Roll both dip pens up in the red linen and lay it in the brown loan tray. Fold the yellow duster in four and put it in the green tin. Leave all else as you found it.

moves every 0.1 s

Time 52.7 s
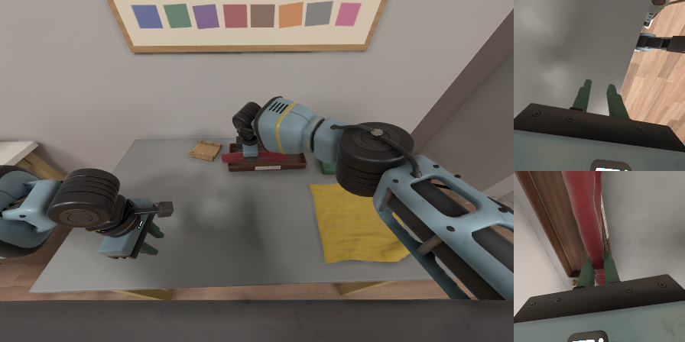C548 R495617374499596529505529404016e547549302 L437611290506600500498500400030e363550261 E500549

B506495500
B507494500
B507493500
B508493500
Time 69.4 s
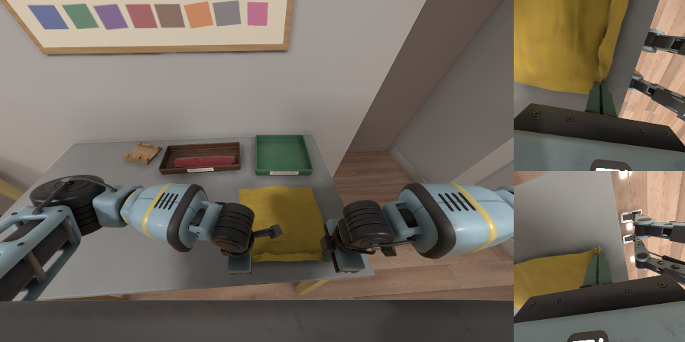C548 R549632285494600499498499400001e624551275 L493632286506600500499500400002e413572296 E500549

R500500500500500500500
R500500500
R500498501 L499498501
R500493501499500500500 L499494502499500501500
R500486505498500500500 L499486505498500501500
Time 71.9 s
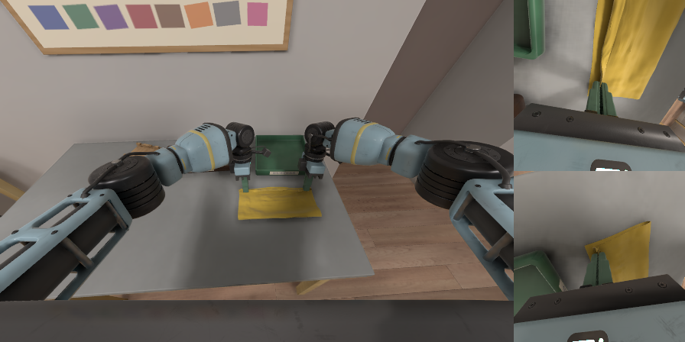C548 R547632346493595471500471404001e588556298 L491633345506595471500471404002e440566302 E500549

hold
hold
R501500501500500500529 L500500500500500500528
R500500502 L500499502
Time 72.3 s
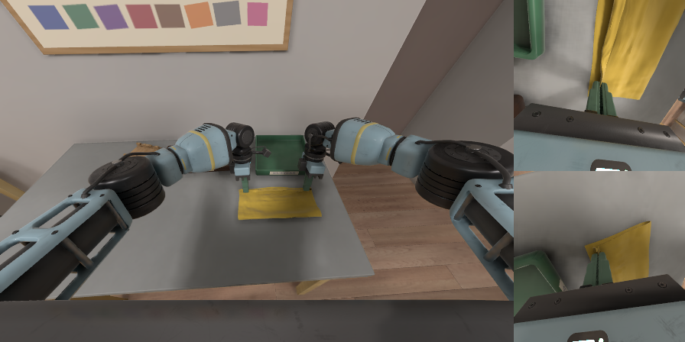C548 R547632346494596471500471404006e588556298 L491633345506595471500471404005e440566302 E500549

R499499505 L500499505
R499497508500499500500 L500496508
R500492511500497500500 L498488511500498500500
R501486512501494500500 L496477511501496501500
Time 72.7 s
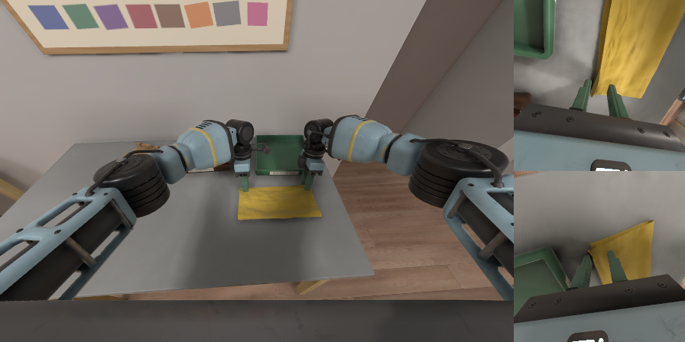C548 R547630349494595471502471404030e584555299 L490631348506595471501471404030e443564302 E500549

R502485505502488501500 L491466505502493502500
R503487497503482502500 L486459497502489502500e464480505
R504488492505476503500 L479458490503486503500e451479502
R504490489506471504500e522485495 L472460484504483504500
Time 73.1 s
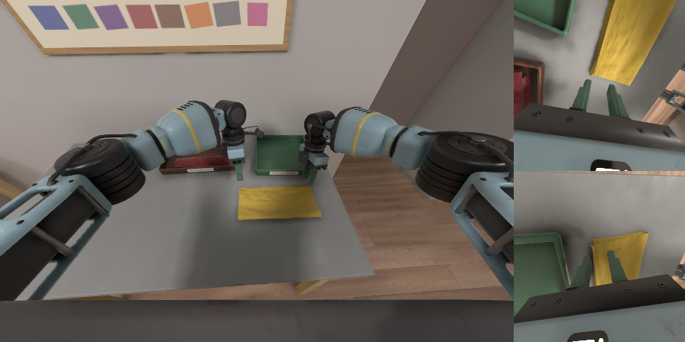C548 R548624349498597475528476407030e588551299 L485614348507597476517475405030e429556304 E500549

R505494486505468504500 L463471477504481504500
R505495485505468504504 L454484473504481504506
R505499484505469504500 L448496469503481504500
R506499484505468505500 L445500468503481503500
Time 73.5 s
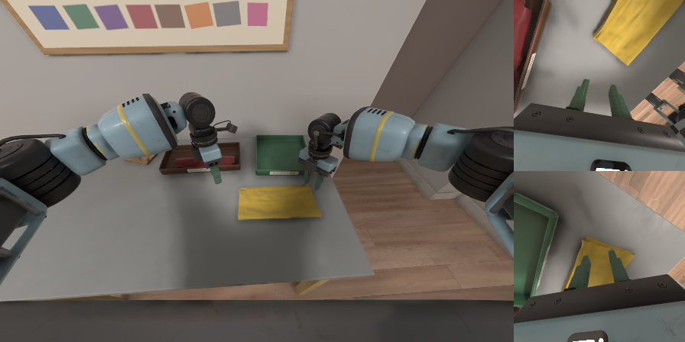C548 R550622343503599484569486429034e598547295 L466606337507598484544483412036e402553297 E500549

R506501485505468505500 L445501467503481503500
R505503485506468504500 L445501467503481504500e445495461
R504507487506468504500 L445501467504481504500
R504510488505469504500e516500490 L445501467504481504500
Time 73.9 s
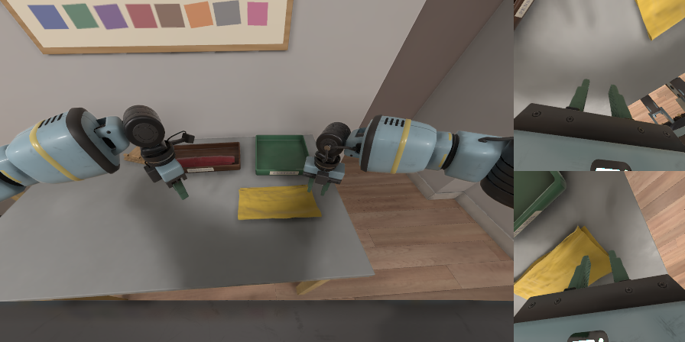C548 R552624336502600495595496469034e607547290 L442606323506600493568491428036e378552281 E500549

R503509491504474504500 L446501468503481504500
R502508493503480503500 L447500469503482504500
R501506496502487501500 L455501473503485503500
R500502498 L467500481502489502500
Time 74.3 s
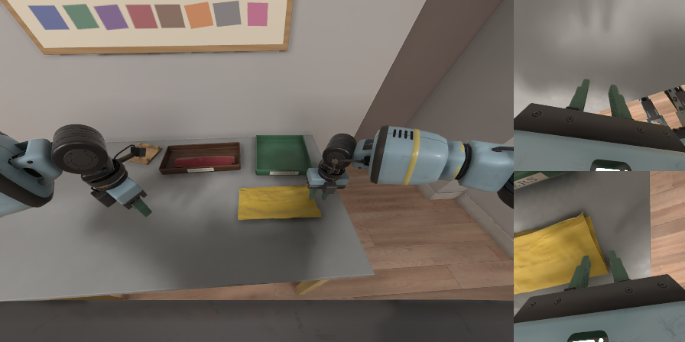C548 R553627333499600500600501500034e611547287 L420606311502600499585498448036e362549259 E500549

L481500489501493502500
hold
hold
hold
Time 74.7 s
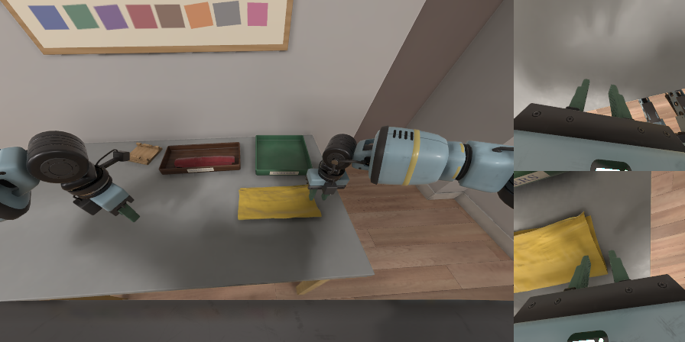C548 R553627333499600500600501501034e611547287 L415606308500600500588500453036e359548254 E500549

R500500500
R499503500500499501500
R497509501
R496513502
